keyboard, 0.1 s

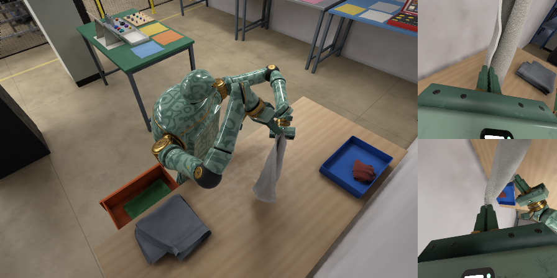R 210 634 583, 64 75 -14, -40 48 78, 3. L 271 845 646, -19 33 -92, -98 5 21, 3. Base. Camera 1975, -5 75 66, 100 6 0

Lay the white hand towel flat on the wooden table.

R> d2 f2 s3 q1 x3 L> d5 r3 w5 i2 l1 x1
